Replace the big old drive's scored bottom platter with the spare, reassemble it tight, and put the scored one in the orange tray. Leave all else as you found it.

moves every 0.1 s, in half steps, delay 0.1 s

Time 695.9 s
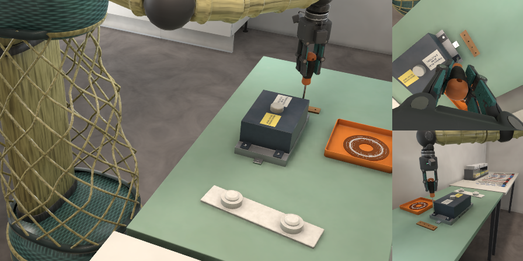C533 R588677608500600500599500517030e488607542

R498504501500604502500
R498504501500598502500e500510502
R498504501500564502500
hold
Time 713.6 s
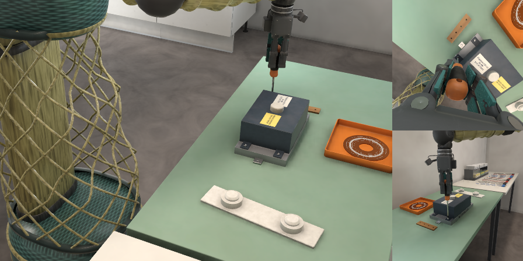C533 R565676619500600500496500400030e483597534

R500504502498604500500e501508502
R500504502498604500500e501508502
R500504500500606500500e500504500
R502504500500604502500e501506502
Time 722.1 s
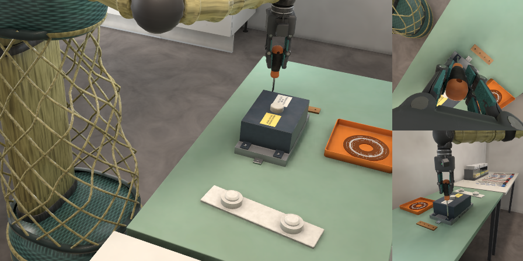C533 R566677618500600499599500489030e482606533

R500504500
R500504500500506500500
hold
hold
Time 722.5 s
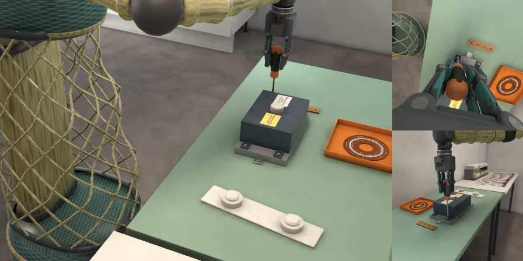C533 R566677618500600500592500461030e482607533

R500498500
R498494500500494500500
R500494500500462500500e499496498
R500496500500426498500
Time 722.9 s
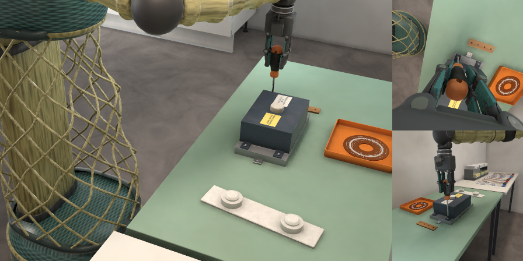C533 R565676618500600499594500466030e482606533

R502500500500408500500e499492498
R504500499500402500500e500496500
R504500501500400500500e503492503
R501498502500400500500e502488500
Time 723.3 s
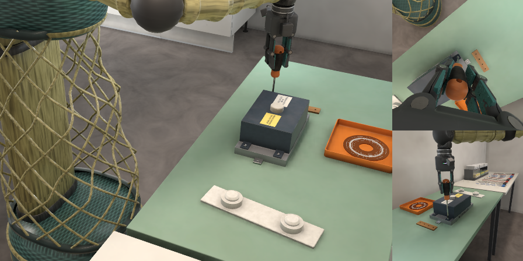C533 R566676618500600500594500535030e482605533

R501498502498400500500e502488500
R501498502500400500500e503492503
R501498502500400500500e500496500
R501500504500400500500
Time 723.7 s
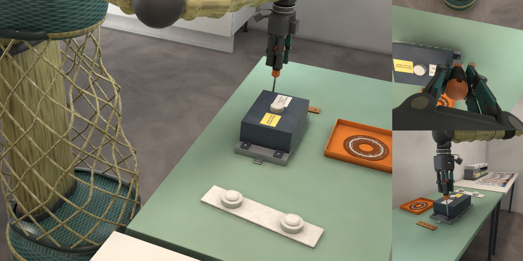C533 R566676618500600500544500590030e483603533

R499500504500400500500e503492503
R499498504500400500500e500498500
R500500502500400498500
R500500502500400498500e502490500
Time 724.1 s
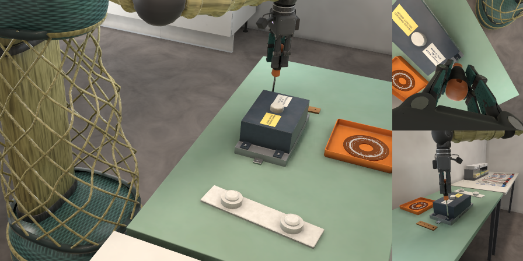C533 R566676619500600501470499595030e483602534

R499498504500400500500e500496500
R499498504500400500500e505498505
R497498503500400500500e503492503
R495500503498400500500e500496500
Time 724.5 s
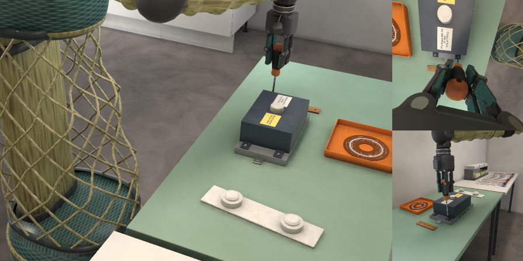C533 R566676619500600501413499549030e483600534

R498498501500400500500
R498500501500400500500e500496500
R498500500500400500500
R496500499500400500500e499496498
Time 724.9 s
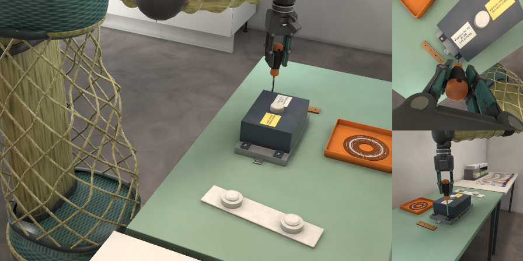C533 R566676620499600500403499475030e484599534

R496498499500400500500e499496498
R498498500500398500500e500498500
R499498498500402500500
R498504500500432500500e500500500
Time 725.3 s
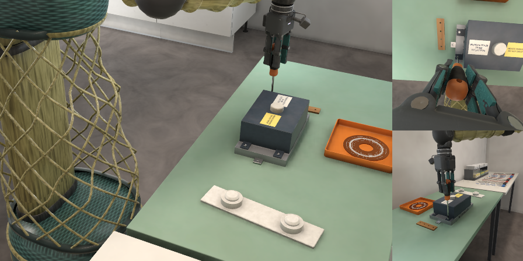C533 R565676619499600500448499415030e484597534

R500508500500466500500
R500506500500504500500
R500504500500538500500e500502500
R501504502498568500500e501506502
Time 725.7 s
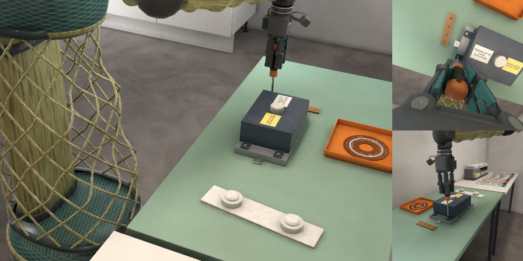C533 R565677619499600500462500408030e484597534

R501504502500592500500e500508500
R502504500500602500500e500506500
R502504500500604500500e501508502
R502504500500604500500e501506502
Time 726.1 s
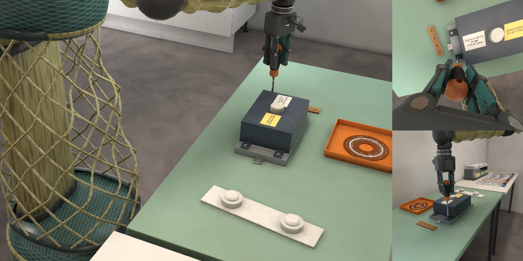C533 R565677620500600501413500451030e484598534

R502504500500604502500e501506502
R502504499500604502500e501508502
R502504499500604502500e498512500
R500504498500604502500e501510502
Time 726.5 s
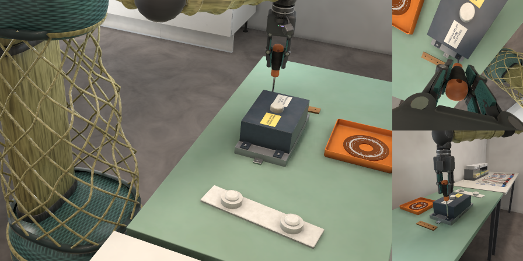C533 R566677619500600501403500526030e483599534

R500504498500604502500e501508502
R500504498500604502500e501508502
R500504498500604502500e498510500
R500504498500604500500e497510497
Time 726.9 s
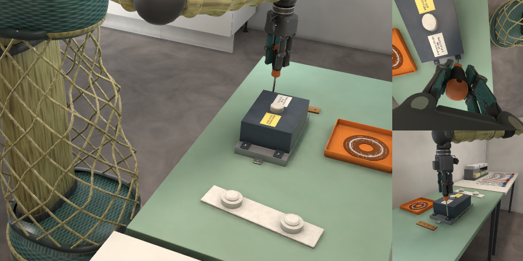C533 R567677619500600501449500586030e483601534

R499504498500604500500e497510497
R499504498500604502500e498512500
R499504498500604502500
R499504498500604500500e497508497
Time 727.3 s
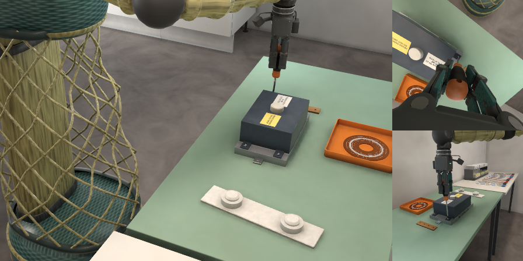C533 R567677618500600500523500597030e483603533

R496504499500604500500e495518497
R496504499502604500500
R499504498502604500500e497508497
R498504500502604500500e498514500
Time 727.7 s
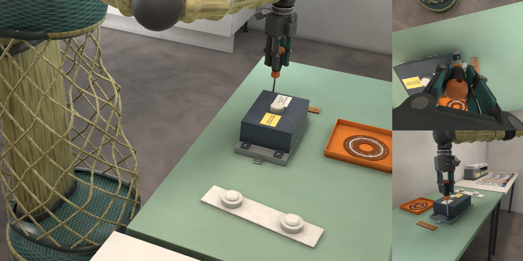C533 R566677618501600500585499553030e482604533

R498504501500604500500e500516502
R498504501500604500500e496516499
R496502501502598500500
R498502500502566500500e497508497
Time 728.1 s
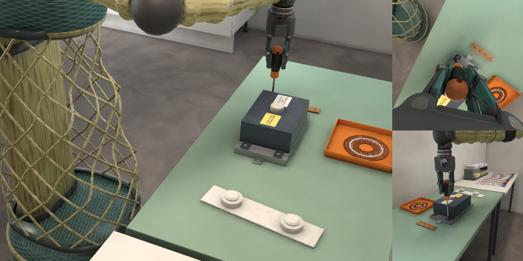C533 R566677618500600499598500480030e482607533

hold
hold
hold
R500498502
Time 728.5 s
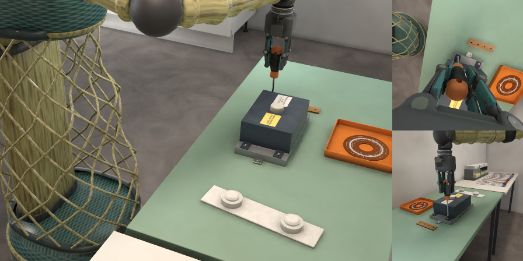C533 R565677618500600500592500461030e481608533

R500494502500494500500
R502494500500462500500e500498500
R502496500500426500500
R502500500500408500500e502490500
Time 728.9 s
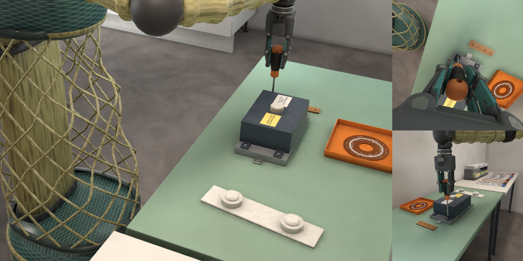C533 R566676618500600500598500480030e482607533

R502498500500402500500e502490500
R502500500500400500500e503494503
R502498500500400500500e502490500
R501500502500400500500e502490500
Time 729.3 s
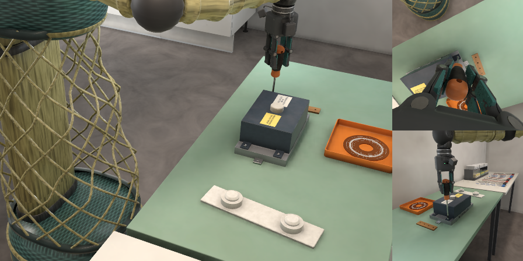C533 R566676618500600500586500551030e482605533

R501498502500400498500e502490500
R501498502500400498500e503494503
R501500502500400500500e503492503
R501500504498398500500e503490503
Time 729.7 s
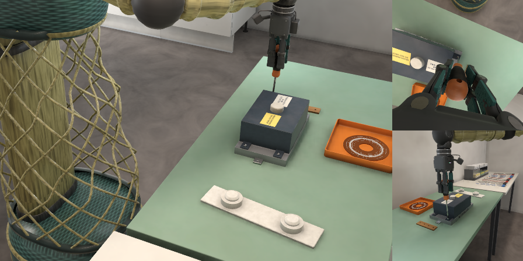C533 R567676618500600501527499596030e482603533

R499498504498400500500e503490503
R499498504500400500500e500494500
R500498502500400500500e500496500
R500500502500400500500e500496500
